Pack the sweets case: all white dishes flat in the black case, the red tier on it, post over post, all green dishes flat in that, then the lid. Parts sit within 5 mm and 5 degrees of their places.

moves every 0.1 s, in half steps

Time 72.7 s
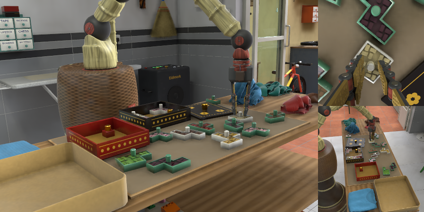C515 R580589565500600500406500533027e509451600

hold
hold
R498496498
R498496498500500500473
hold
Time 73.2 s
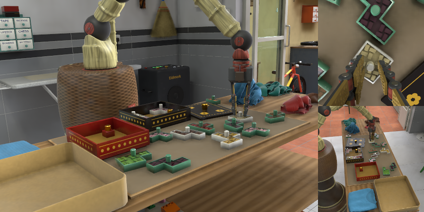C515 R580590566500600500406500533027e509451600

hold
hold
hold
hold
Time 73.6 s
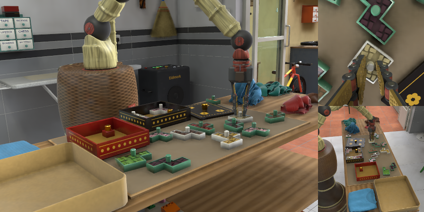C515 R580589566500600500406500533016e509451600

hold
hold
hold
R498488498
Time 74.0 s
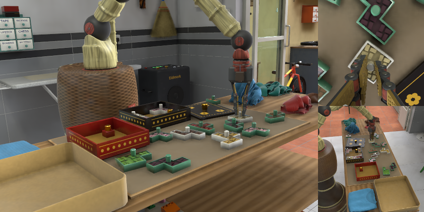C515 R580589566500600500406500533013e509451600

R498476498
R498460498
R496450501
R498450500
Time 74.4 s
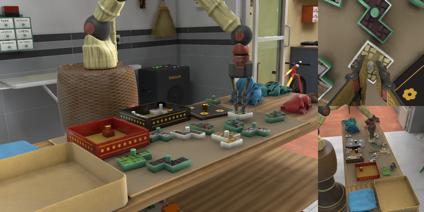C515 R580583566500600500406500533013e507447601

R500458500
R498476498
R498488498
hold
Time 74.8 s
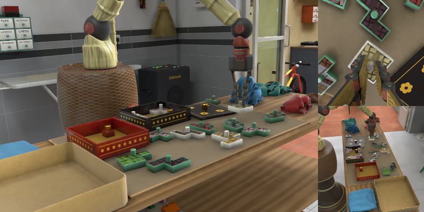C515 R580578566500600500406500533013e506444602

hold
hold
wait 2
R496494499
hold
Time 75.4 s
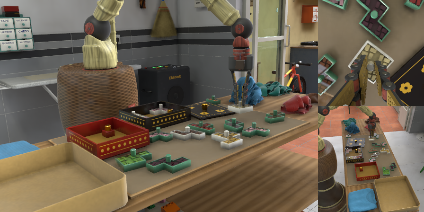C515 R580578566500600500406500533013e506444602

hold
hold
R494482501
R486468503
R467454506500498500500
